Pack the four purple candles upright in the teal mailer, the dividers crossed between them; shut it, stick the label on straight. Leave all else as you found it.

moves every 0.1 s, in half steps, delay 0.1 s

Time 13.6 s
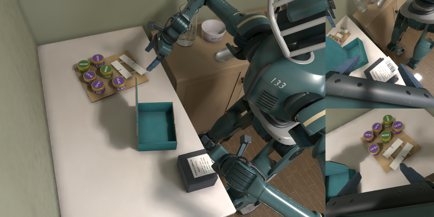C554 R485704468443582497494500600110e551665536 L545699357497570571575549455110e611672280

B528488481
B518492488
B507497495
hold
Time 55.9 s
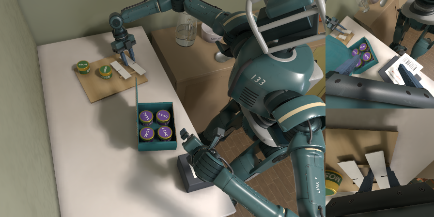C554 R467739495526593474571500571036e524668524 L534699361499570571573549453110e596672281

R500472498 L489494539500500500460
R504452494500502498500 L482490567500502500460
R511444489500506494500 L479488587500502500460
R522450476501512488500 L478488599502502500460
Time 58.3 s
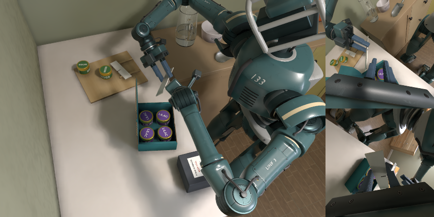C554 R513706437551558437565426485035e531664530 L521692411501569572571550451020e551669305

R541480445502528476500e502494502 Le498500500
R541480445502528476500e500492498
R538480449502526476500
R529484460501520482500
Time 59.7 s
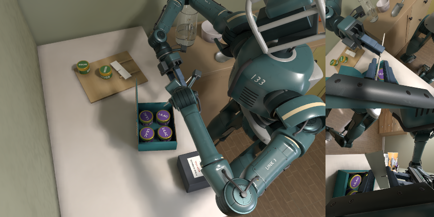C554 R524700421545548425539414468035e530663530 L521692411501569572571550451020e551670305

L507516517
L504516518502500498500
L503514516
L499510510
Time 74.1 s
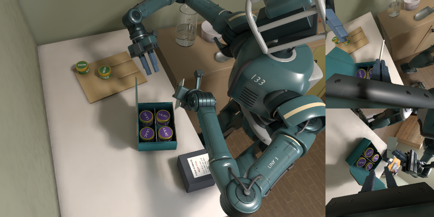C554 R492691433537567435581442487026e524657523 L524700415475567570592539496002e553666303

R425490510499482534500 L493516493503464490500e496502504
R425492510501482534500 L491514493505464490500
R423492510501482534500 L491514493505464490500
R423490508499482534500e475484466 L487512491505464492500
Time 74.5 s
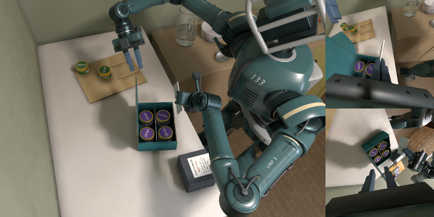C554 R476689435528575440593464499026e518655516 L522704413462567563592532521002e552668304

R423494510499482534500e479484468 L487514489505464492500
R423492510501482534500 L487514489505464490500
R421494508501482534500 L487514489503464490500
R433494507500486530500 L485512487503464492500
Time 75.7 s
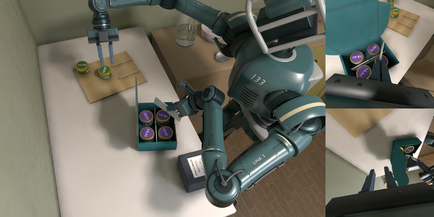C554 R452687438511582444598500519026e511653505 L512711405438573528552512584002e545678314

L481510484505466492500
R500500500 L481508486505464492500
L479508486503464490500
L481510486503466490500
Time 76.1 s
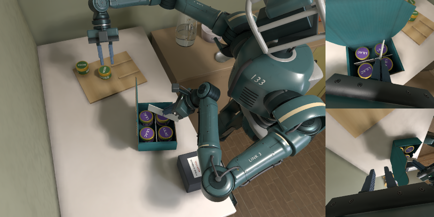C554 R452687438511582443598500519026e511653505 L507713401437576514529506595002e542680319

L481510488505464492500
L481510488505464492500
L481512490505464492500
L485510493505470492500
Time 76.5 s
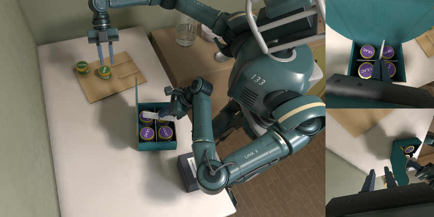C554 R452687438511582443598500519026e511653505 L503715399440580501504502600002e540683325

L488506495502480494500
L492504497500488496500e493490509
L496504500500492498500e494484503
Le496484502
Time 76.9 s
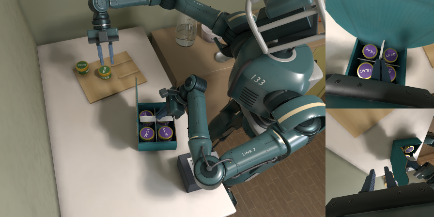C554 R452687438511582443598500519026e511653505 L501717398443582495492501600002e539682327

hold
hold
hold
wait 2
L498510502
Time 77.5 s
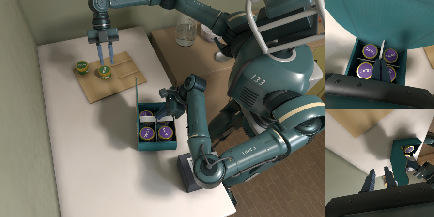C554 R452687438511582443598500519026e511653505 L501717398443582495492501600002e538681327

L496520504500500502500
L493526507
L495528508
L498526504
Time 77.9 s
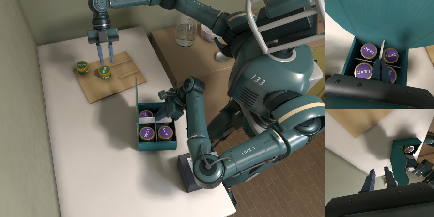C554 R452687438511582443598500519026e511653505 L500722400442581495492501600002e538683328

L500520502
L500516500
L500516500
L500518500
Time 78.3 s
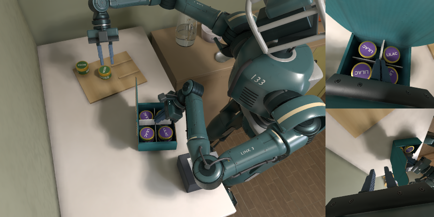C554 R452687438511582443598500519026e511653505 L500725400442581495492501600002e539685328

L500518500
L500518500
L500518500
L500516500
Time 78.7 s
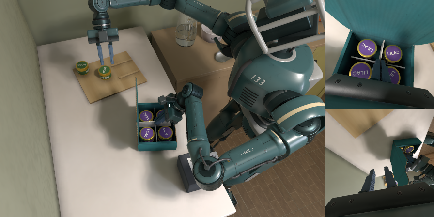C554 R452687438511582443598500519026e511653505 L500729400442581495492501600002e540687328

L500514500
hold
hold
hold
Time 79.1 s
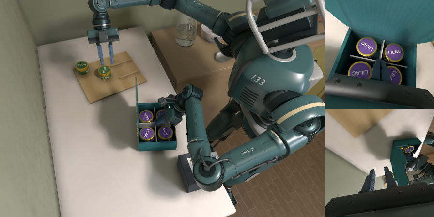C554 R452687438511582443598500519026e511653505 L500731400442581495492501600002e540688328

L500500500
hold
hold
L500500500502500500510
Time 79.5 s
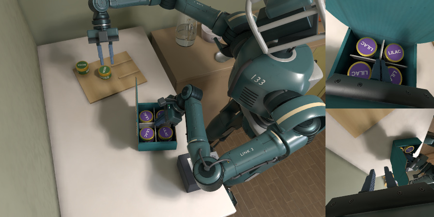C554 R452687438511582443598500519026e511653505 L500731400442582495492501600002e540688328

L500500500502500500507
hold
hold
L498498500
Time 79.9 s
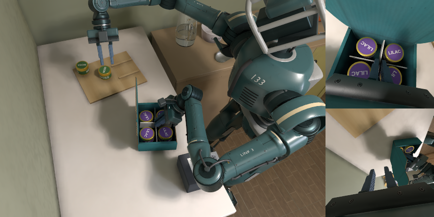C554 R452687438511582443598500519026e511653505 L500731400442582496492500600008e540688328

L496494500
L494486500
L490478499
L490478499
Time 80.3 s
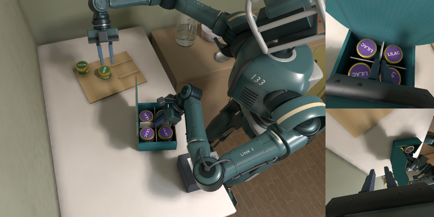C554 R452687438511582443598500519026e511653505 L499728400442581495492500600008e540687328

L492482499
hold
L498496502
hold
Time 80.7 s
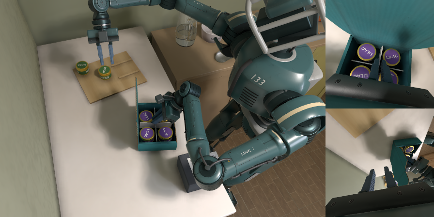C554 R452687438511582443598500519026e511653505 L498725400442582495492500600008e539685328

L500500500500500500492
hold
hold
hold
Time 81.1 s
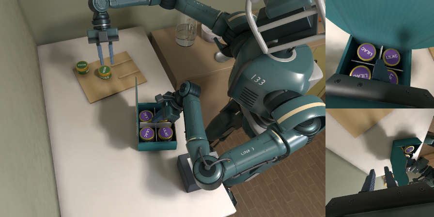C554 R452687438511582443598500519026e511653505 L498725400442582495492500600000e539685328

hold
L500504500
L500508500
L500514500
L500516500
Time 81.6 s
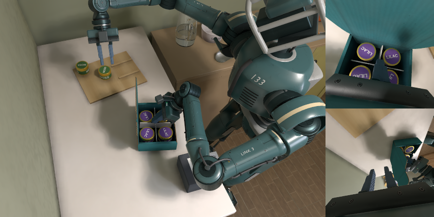C554 R452687438511582443598500519026e511653505 L498727400442582495492500600000e539686328

L500516500
L500518500
L500520500
L500518500
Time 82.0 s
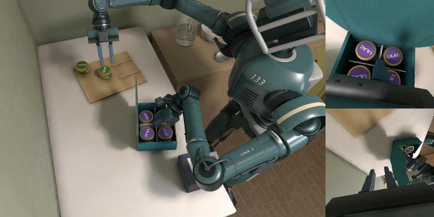C554 R452686438511582443598500519026e511653505 L498729400442581495492500600000e540688328

L500520498
L500522498
hold
hold
L500512498498500496500
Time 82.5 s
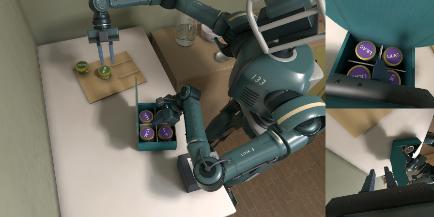C554 R452686438511582443598500519026e511653505 L498730400441580496492499600000e540688328

L500502498498500496540
L504490500498500498540
L510480501500500498540
L518478501500502500540
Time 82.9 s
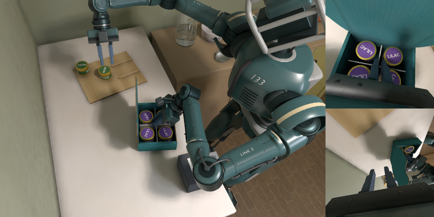C554 R452687438511582443598500519026e511653505 L498728400442581495492500600017e539687328

L524488502500500500532
L526496502500500500500
L528498502
L526502500e498492500
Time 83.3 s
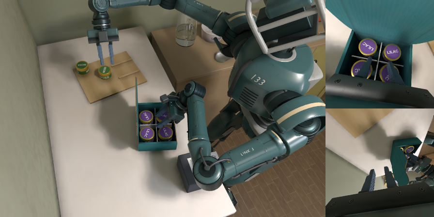C554 R452687438511582443598500519026e511653505 L503726400442581495492500600053e540687328

L524506502e496486500
L518510501e496486502
L510514501e498490502
L504514500e498494500
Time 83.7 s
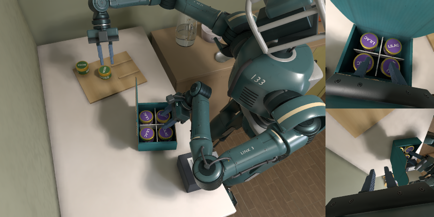C554 R452687438511582443598500519026e511653505 L508728400442581495492500600054e539684328

L500510500
L498506500
L494506500
L490506499
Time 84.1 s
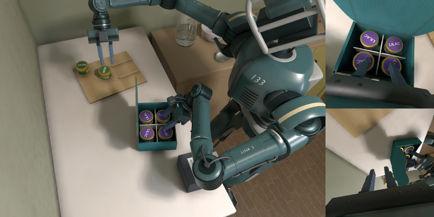C554 R452687438511582443598500519026e511653505 L508728400442581496492500600053e539684328

L486506499
L486506497
L488506497
L492506497
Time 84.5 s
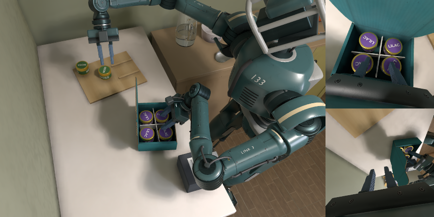C554 R452687438511582443598500519026e511653505 L506728400442581496493499600054e539684328

hold
hold
L496504498502498500500
L496504498506498500500
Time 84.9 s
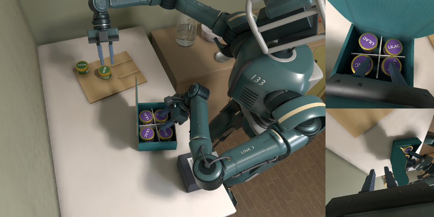C554 R452687438511582443598500519026e511653505 L506728400442581496492499600054e539684327

L492502497508500501500
L490502497508500499500
L488504497
L490504499
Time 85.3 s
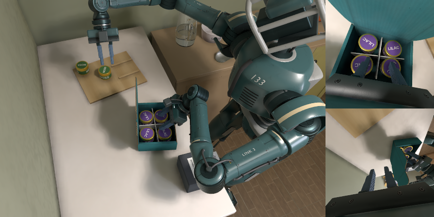C554 R452687438511582443598500519026e511653505 L504728400442581500492494600054e540684325

hold
L496504500
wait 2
L498492500
L498474500
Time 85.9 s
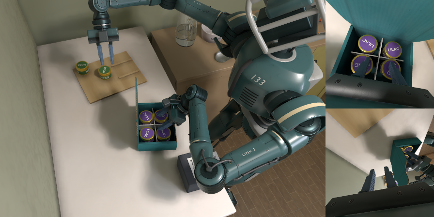C554 R452687438511582443598500519026e511653505 L504728400442581500492494600054e540684325

L500448500
L504432498
L508432499
L512442501
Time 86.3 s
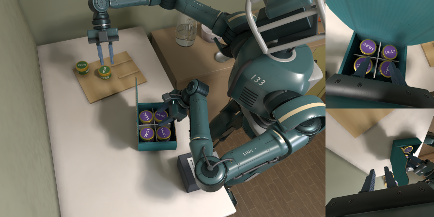C554 R452687438511582443598500519026e511653505 L504717400442581500492494599054e539678325

L510464501
hold
hold
hold
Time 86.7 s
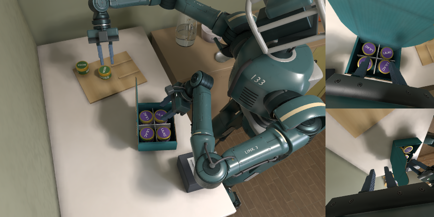C554 R452687438511582443598500519026e511653505 L506711400442581500492494599054e538676325

B496502495
B485508482
B471516465
B461522453
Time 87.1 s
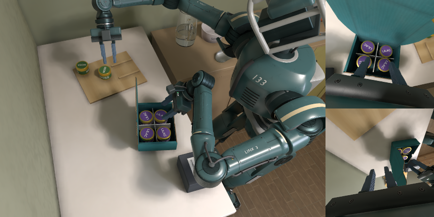C554 R459687444508582443599499514026e522653508 L511711403442582503497494600054e540676327

B458524449
B464521455
B476514470
hold
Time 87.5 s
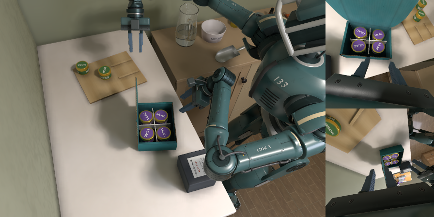C554 R482686458500582442600500501026e551653513 L528710411442581510510494599054e546676332

hold
hold
hold
hold
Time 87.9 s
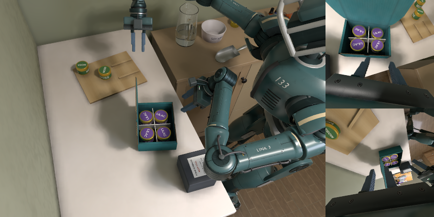C554 R481687458501582442600500501026e551653513 L527711411443581510510494599054e546676332

hold
hold
R499506488 L497498490498506498472
R498512472500498500500 L494496475496514496500
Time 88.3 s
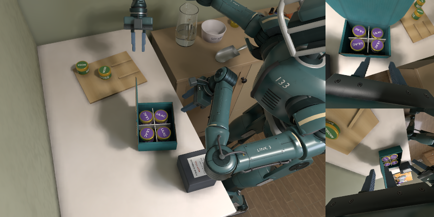C554 R481687457501582442600500501026e550653513 L527711410443582511511494599051e546676331

R498520448500496500500 L487490459493524493500
R496528431500496500500 L484488447491530493500
R494532423500496500500 L479482442491534493500
R496530425500496500500e475504464 L477478444489534491500
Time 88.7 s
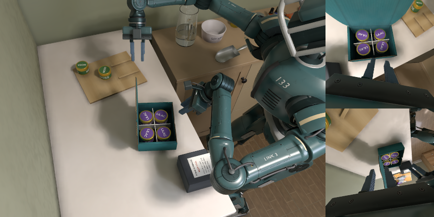C554 R480692444502582442600500504026e546655507 L524708400450585517531499595026e551673317

R496522446500496500500 L472474446489534491500
R499514468 L470472447489534493500
R499508484 L468470451489536493500
R499504490 L466468455489536493500
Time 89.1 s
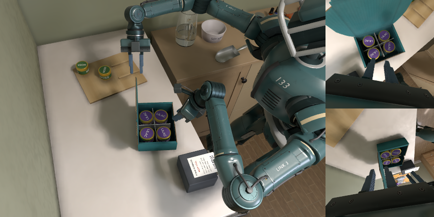C554 R480696435503582443600500506026e543656503 L518702389460589521554505584026e557669306

L461466457489534493500
L459466460489534493500
L459466464489534493500
L458466468489534493500
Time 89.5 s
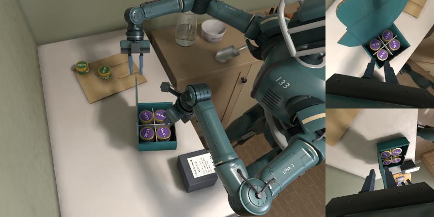C554 R479696435503582443600500506026e543656503 L509695380470593522573507568026e559665304

L456470472489534493500
L456472474489536493500
L456476476489536491500
L456480478491534491500
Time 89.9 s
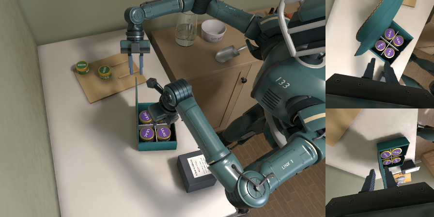C554 R479696435503582443600500506026e543656503 L500689374482596521589507546026e556661309

L455486480491534493500
L455492480489534493500
L455500480489534491500
L457506480491532491500
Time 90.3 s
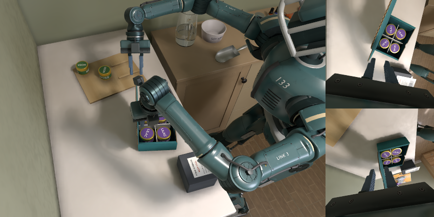C554 R479696435503582443600500506026e543656503 L490686370493598517597503522026e551657318

L467510481493524493500
L479508484496516498500
L489506491498510500500
L493504493498506500500
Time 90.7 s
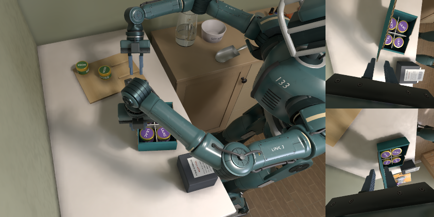C554 R479696435503582443600500506026e543656503 L485688367498599515600500509026e549656324

hold
hold
hold
hold
hold
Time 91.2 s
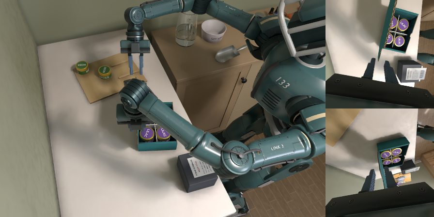C554 R479696435503582443600500506026e543656503 L485688367499599514600500508026e548656325

R500506496502500500500 L500508502
R499514492502500498500 L500518502500502500500
R499524486502500498500 L500530504
R497530482502502498500 L498536504500504500500
R500532480 L500538506
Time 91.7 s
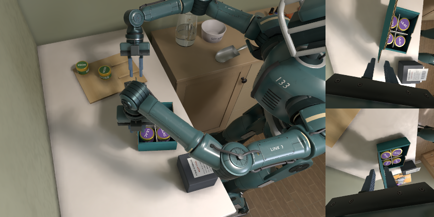C554 R479700433504583444600499506026e542658501 L485693367499599514600500506026e548659324

R499530482 L500534504
R501524484 L500526504
R501516488 L500518502
L500510502
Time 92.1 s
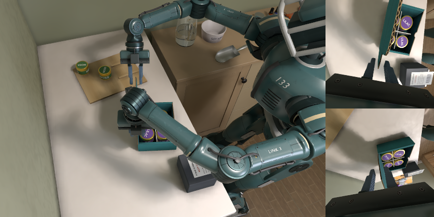C554 R479705429504583444600499505026e541660499 L485699368499599514600500505026e548662324

R500502500
L500500500
R500500500500500500497 L500500500500500502497
hold
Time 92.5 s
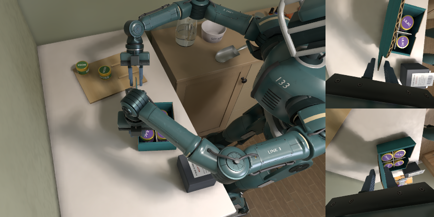C554 R479706429504583444600499505026e541660499 L485700369499599514600500505026e548662323

R500500500500500500497 L500500500500500500497
R500500500500500500497
R500500500500500500497 L500500500500500500497
R500500500500500500497
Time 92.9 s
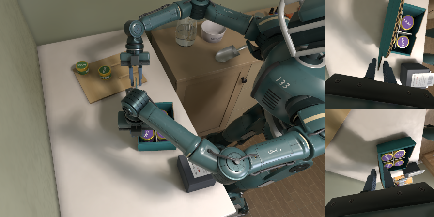C554 R479706429504583444600499505019e541660499 L485700369498599514600501505017e548662323

R500500500500500500497 L500500500500500500497
R500500500500500500497 L500500500
R500500500500500500497 L500500500500500500497
R500500500500500500497
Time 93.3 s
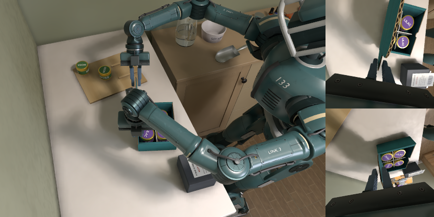C554 R479706429504583444600499505013e541660499 L485700368498599514600501505011e548662323

R500500500500500500497 L500500500500500500497
R500500500500500500497
L500500500500500500497
R500500500500500500497
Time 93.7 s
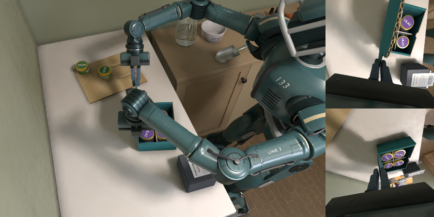C554 R479706429504583444600499505007e541660499 L485700368498599514600501505003e548662323

hold
hold
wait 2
R500500502500500498507
L500500500500498500500
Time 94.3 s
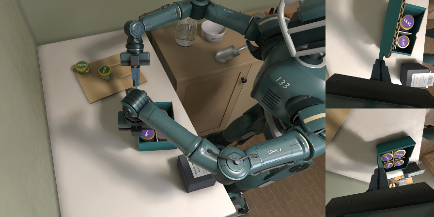C554 R479706428504583444600499505003e541660499 L485700368498599514600501506002e548662323

R502500500500508500500e505490508 L502500500500492500500
R506500500500516502500 L506500500500486502500
R510500501500526504500 L510500503500476504500
R512502501500532504500 L514500503501468506500
